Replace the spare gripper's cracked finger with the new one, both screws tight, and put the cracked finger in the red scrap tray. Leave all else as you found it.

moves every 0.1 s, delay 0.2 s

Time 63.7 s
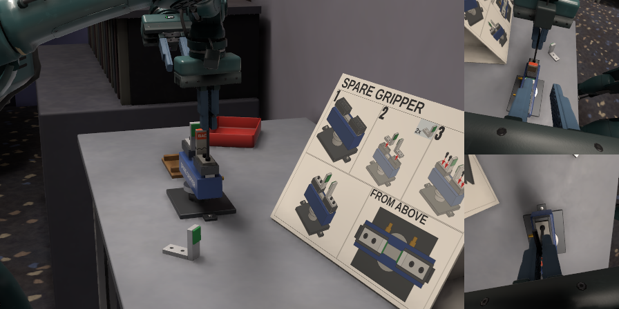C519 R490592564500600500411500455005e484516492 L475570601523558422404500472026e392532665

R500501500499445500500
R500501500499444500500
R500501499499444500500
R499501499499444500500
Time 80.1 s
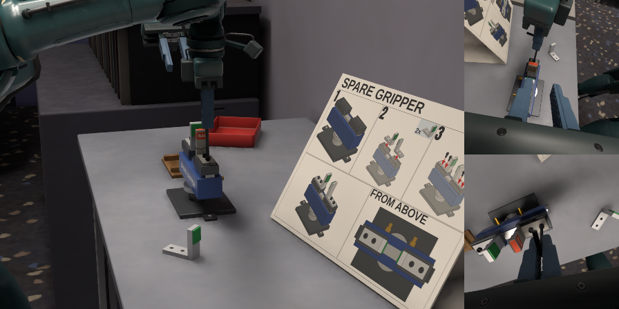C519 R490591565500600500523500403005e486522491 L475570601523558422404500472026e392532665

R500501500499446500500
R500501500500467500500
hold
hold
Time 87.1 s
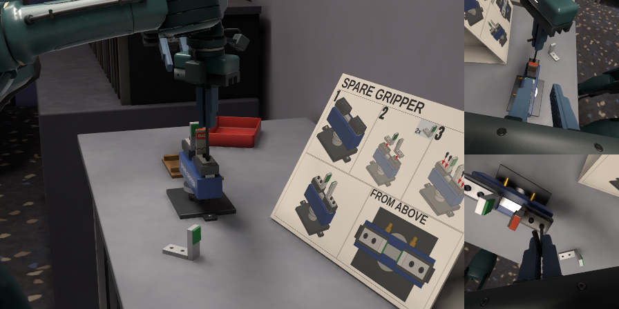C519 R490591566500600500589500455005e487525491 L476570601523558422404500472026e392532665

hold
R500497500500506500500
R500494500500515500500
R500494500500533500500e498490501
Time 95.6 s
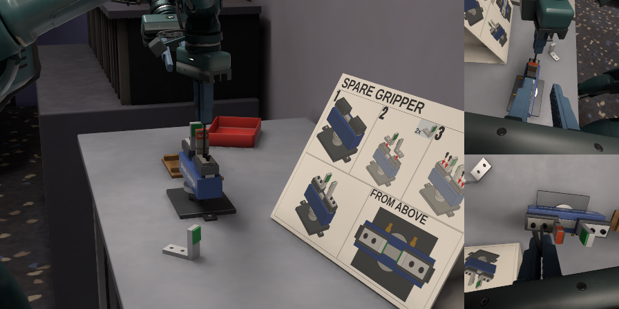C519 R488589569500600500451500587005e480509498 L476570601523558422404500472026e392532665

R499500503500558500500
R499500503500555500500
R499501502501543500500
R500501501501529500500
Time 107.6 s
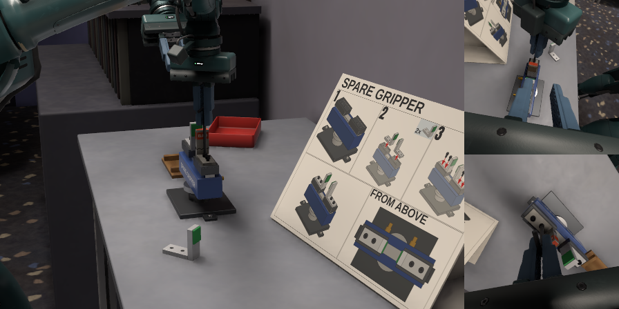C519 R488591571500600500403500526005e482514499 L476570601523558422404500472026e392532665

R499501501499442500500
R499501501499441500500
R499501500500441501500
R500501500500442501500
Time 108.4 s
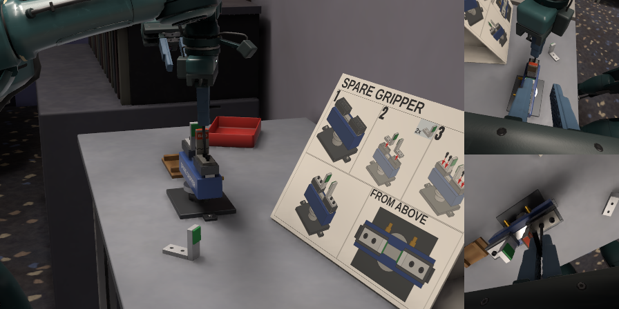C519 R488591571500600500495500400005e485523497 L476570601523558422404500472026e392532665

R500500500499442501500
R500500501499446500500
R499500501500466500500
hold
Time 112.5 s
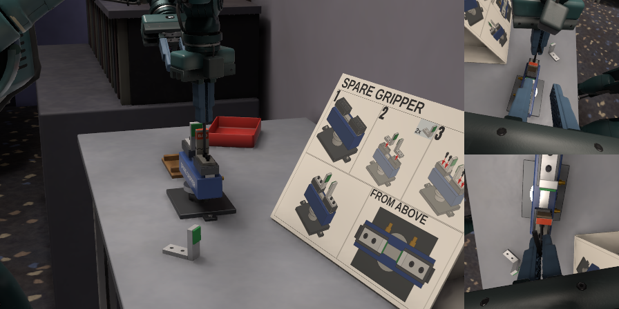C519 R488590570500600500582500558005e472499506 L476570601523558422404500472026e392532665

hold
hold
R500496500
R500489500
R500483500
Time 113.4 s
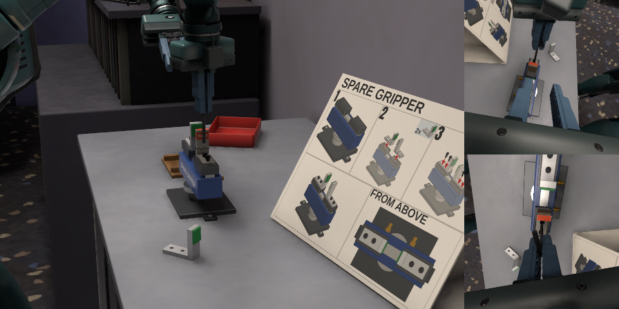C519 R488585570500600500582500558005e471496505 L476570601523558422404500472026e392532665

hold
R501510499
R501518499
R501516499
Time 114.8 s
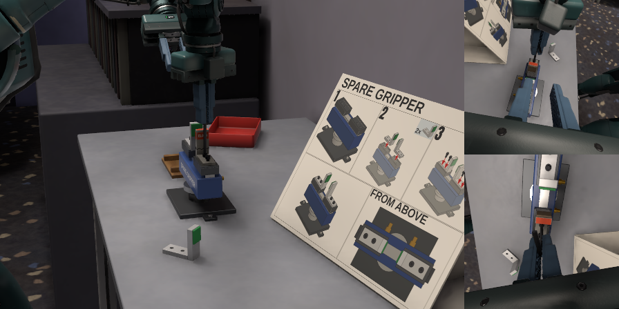C519 R489590570500600500582500558005e472499506 L476570601523558422404500472026e392532665

hold
hold
R500501500500475500500
R500501500500451500500
R500501500500443501500
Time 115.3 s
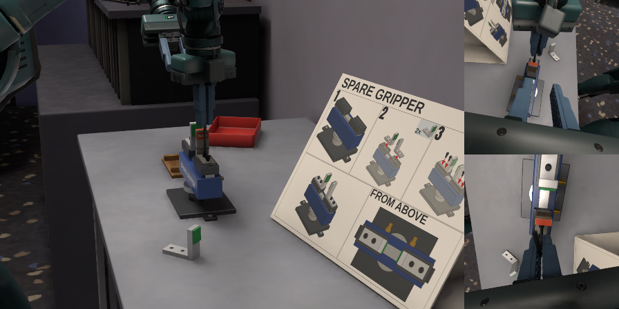C519 R489591570500600500582500558005e472500506 L476570601523558422404500472026e392532665

R500501500500442501500e510512493
R500501500500442500500
R499501500500442500500
R500501500499442500500
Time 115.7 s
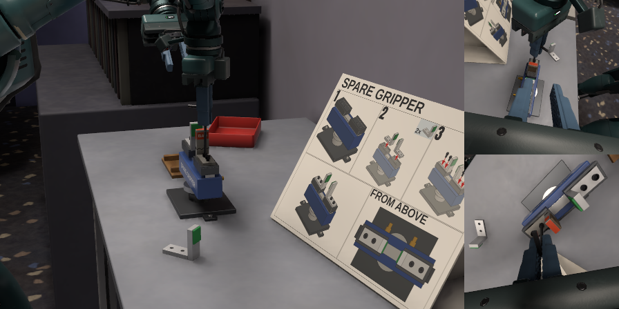C519 R489591570500600500514500599005e476505503 L476570601523558422404500472026e392532665

R500501500499442500500
R500501500500442500500
R500501500500443501500
R500501500500442501500
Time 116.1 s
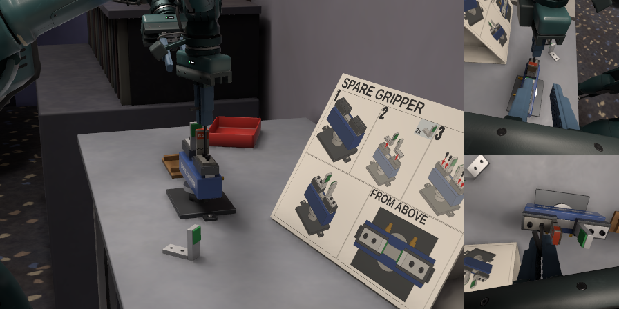C519 R488591571501600500432501573005e480510500 L476570601523558422404500472026e392532665

R499501500500441500500e504509497
R499501500500442500500
R500501500499442500500
R500501500499442500500
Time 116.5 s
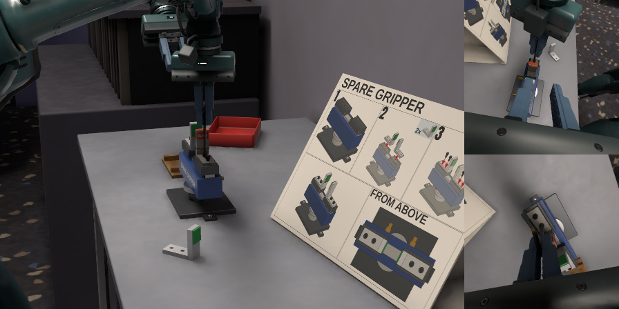C519 R488591571500600500400500493005e483515498 L476570601523558422404500472026e392532665

R500501499500443500500
R500501499500442501500
R500501500499441500500e502507499
R499501500499441500500
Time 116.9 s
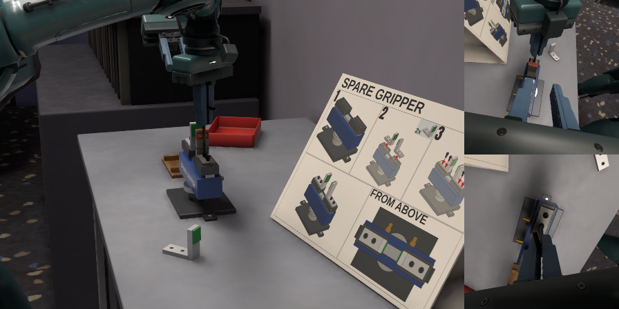C519 R488591571501600500433500425005e484520497 L476570601523558422404500472026e392532665

R499501500499443500500
R500501499499442500500
R500501499499442501500
R500501500499442501500e501506500
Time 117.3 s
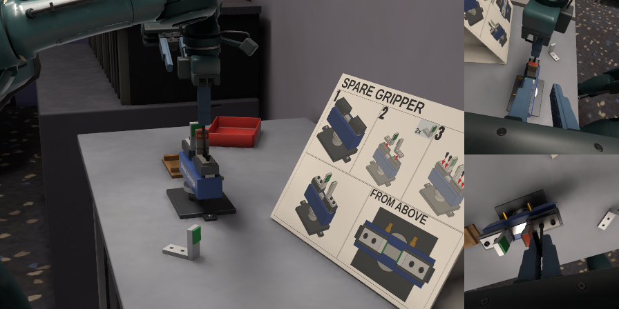C519 R488591571500600500516500401005e485523496 L476570601523558422404500472026e392532665

R499501500499445500500
R499501500500466500500
hold
hold
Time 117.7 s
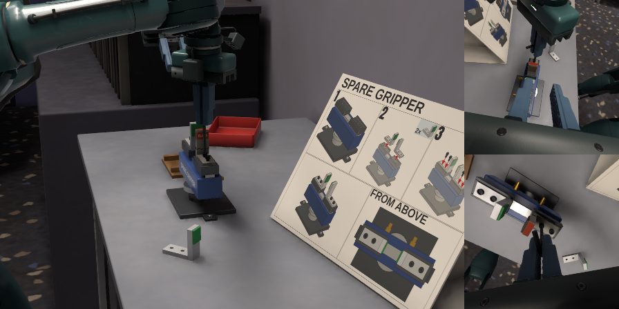C519 R488591571500600500586500450005e486526496 L476570601523558422404500472026e392532665

hold
R499497500500506500500
R499494500500515500500
R500494500500533501500
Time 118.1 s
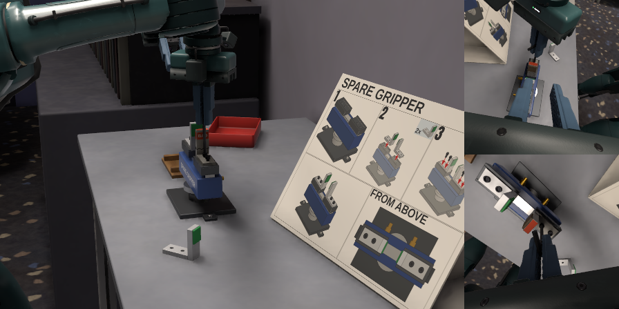C519 R488591571500600500595500468005e486526496 L476570601523558422404500472026e392532665

R500497500500550500500e498491501
R500499500500557500500
R500500500501557500500
R500500500501558500500e498492501
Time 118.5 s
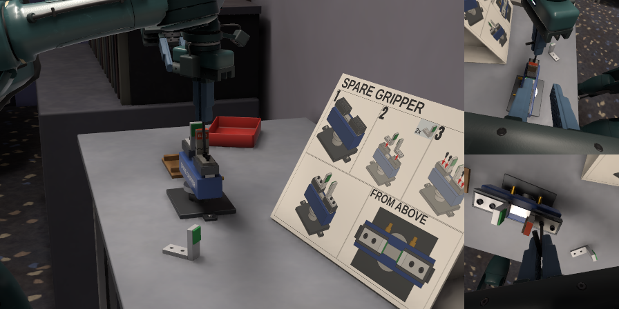C519 R488589571500600500569500428005e485524496 L476570601523558422404500472026e392532665

R500500500500558500500
R500499501500558500500
R500500500501558500500e497490502
R500500500501558500500
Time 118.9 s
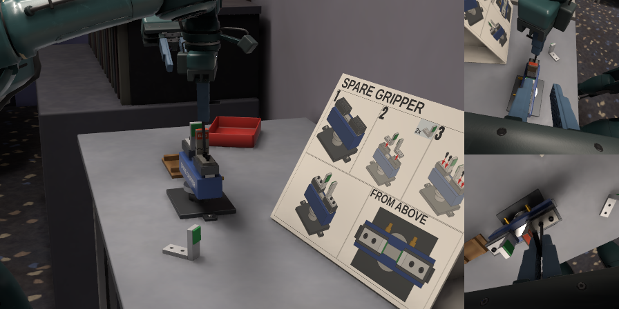C519 R488589571500600500487500401005e484520496 L476570601523558422404500472026e392532665

R500499500501558500500
R501499500500558500500
R500500500500559500500e495489504
R500500501500558500500
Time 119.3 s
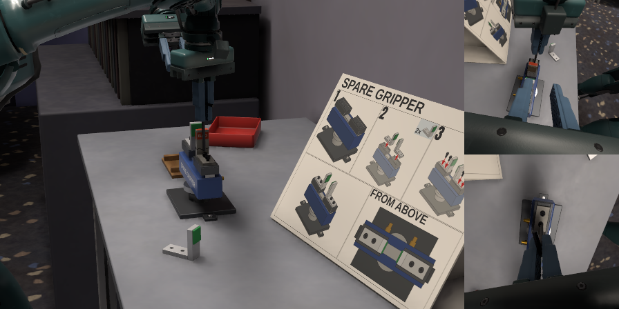C519 R488589571500600500415500447005e483516497 L476570601523558422404500472026e392532665

R500499501501557500500
R501499500501558500500e494487504
R500500499500559500500
R500500500500558500500
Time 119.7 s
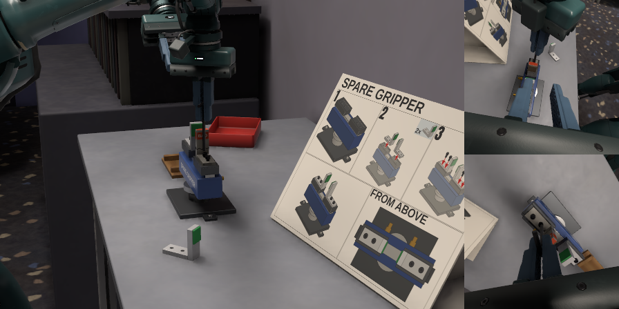C519 R488589571500600500406500533005e481512499 L476570601523558422404500472026e392532665

R500500500500558500500
R500500500500558500500
R500499501501558500500e489485508
R500499500501558500500
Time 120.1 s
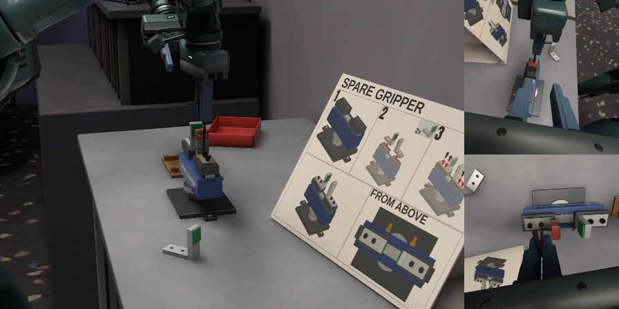C519 R488589571500600500467500594005e478506501 L476570601523558422404500472026e392532665

R500500500500557500500
R500500500500551501500
R500500500500541500500
R500502500500524500500
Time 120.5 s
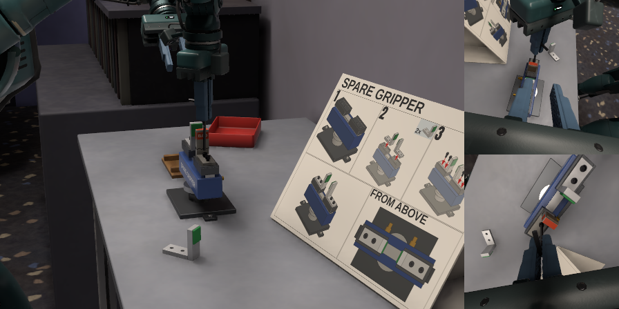C519 R488589571500600500553500585005e473500505 L475570601523558422404500472026e392532665

R499503500500508500500
R500502500
hold
hold
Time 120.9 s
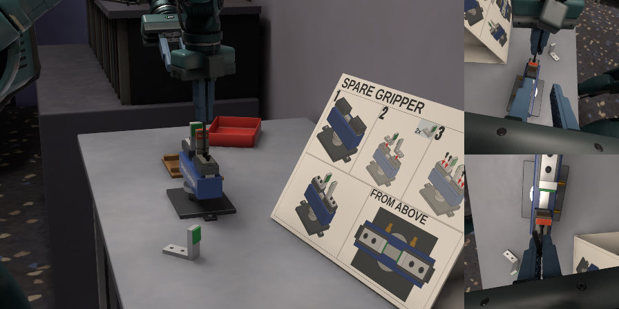C519 R488590571500600500582500557005e471498507 L476570601523558422404500472026e392532665

R500501499
hold
R501503500
R500505500
hold
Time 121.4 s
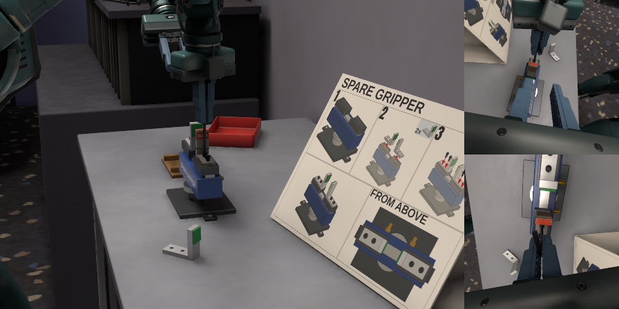C519 R488590570500600500582500558005e471498507 L476570601523558422404500472026e392532665

hold
R500501500500475500500
R500501501500451501500
R500501501500443501500
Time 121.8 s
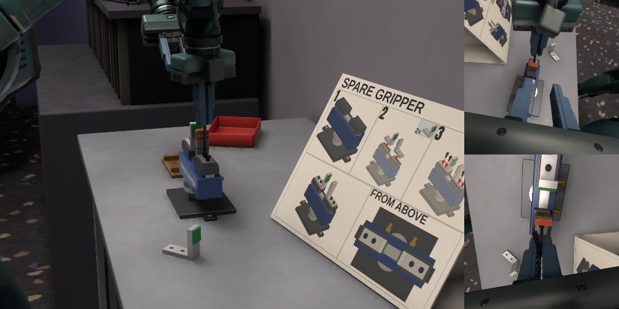C519 R489591570500600500582500558005e471499507 L476570601523558422404500472026e392532665

R500501500500441500500
R500501500500441500500
R500501500500442500500e508511494
R500501500500442500500
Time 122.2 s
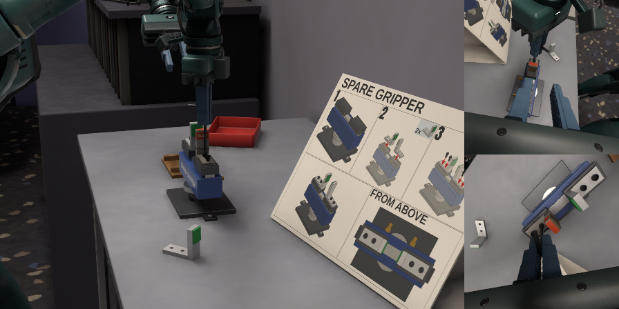C519 R488591571500600500515500599005e476504503 L476570601523558422404500472026e392532665

R500501500500442500500
R500501500500441501500
R500501500500441501500
R499501500500442500500
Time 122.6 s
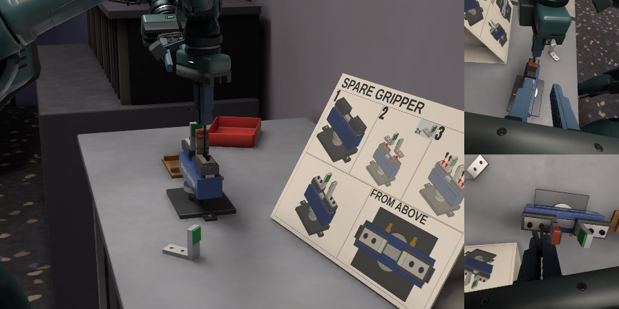C519 R488591571501600500441501581005e480509500 L475570601523558422404500472026e392532665

R499501500500442500500e504509497
R500501500499441500500
R500501500499442500500
R500501500500443501500
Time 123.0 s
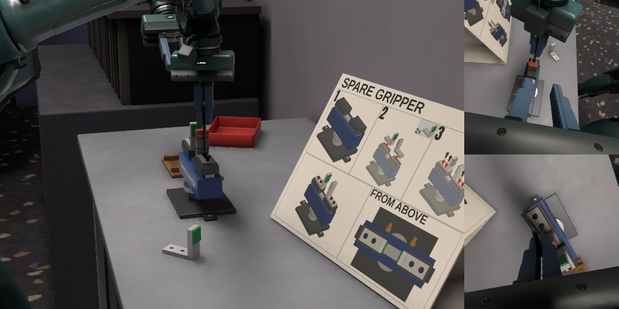C519 R488591571501600500400501493005e482514498 L476570601523558422404500472026e392532665

R499501500500443501500
R499501500499442500500
R499501500499442500500e502506499
R499501500500443501500
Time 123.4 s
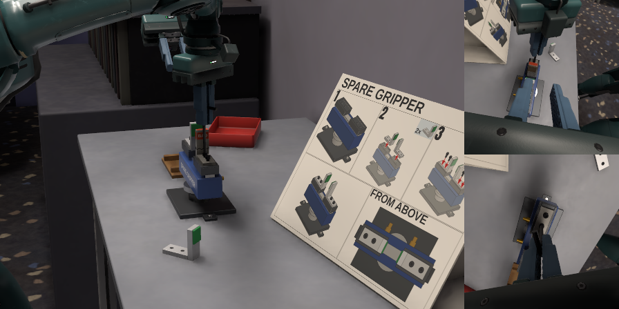C519 R488591571500600500433500425005e484519497 L476570601523558422404500472026e392532665

R499501500500441501500
R499501500499441500500
R499501500499442500500
R500501500499443501500
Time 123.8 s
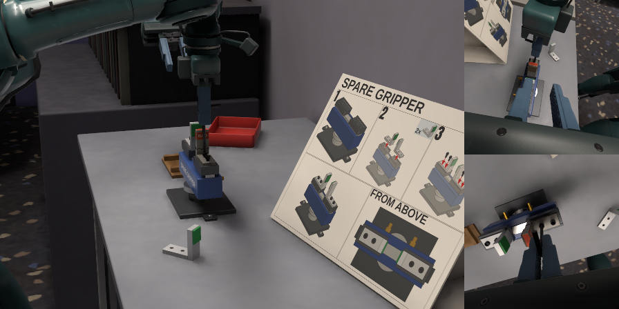C519 R488591571500600501528501404005e485523496 L476570601523558422404500472026e392532665

R500501500499447501500e500503500
R499501500500467500500
R499501500500488500500
hold
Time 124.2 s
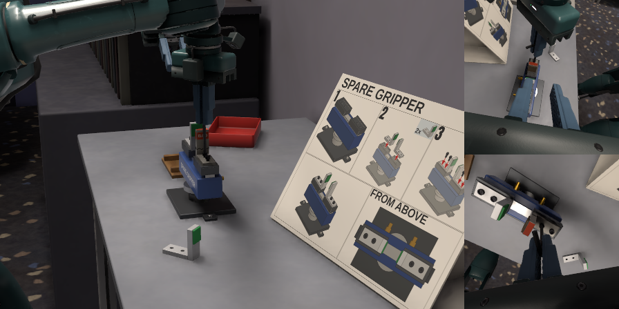C519 R488591571500600500586500450005e486525496 L476570601523558422404500472026e392532665

hold
R499497500500506500500
R499494500500515500500
R500494500500533500500
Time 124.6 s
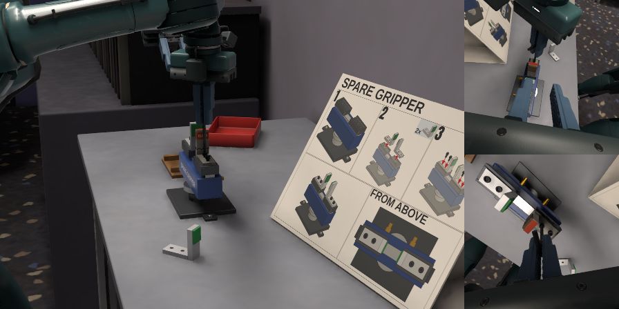C519 R488591571500600500595500468005e486525496 L476570601523558422404500472026e392532665

R500497500500550500500
R500499500501556500500
R500500501501558500500
R500500500501558500500e498491502
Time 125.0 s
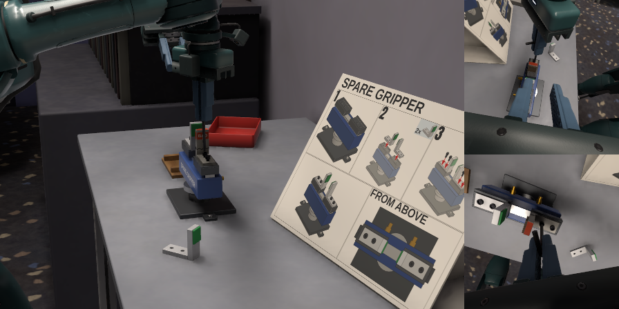C519 R488589571500600500569500428005e485523496 L476570601523558422404500472026e392532665

R500499500500558500500
R500499500501559500500
R500500500501559500500e497491502
R501500500501559500500
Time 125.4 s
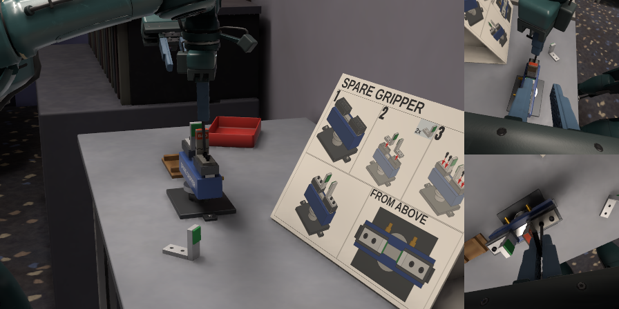C519 R488589571500600500499500400005e484520497 L476570601523558422404500472026e392532665

R500500500500558500500
R500499501500558500500e495489504
R500500501501558500500
R500500500501558500500
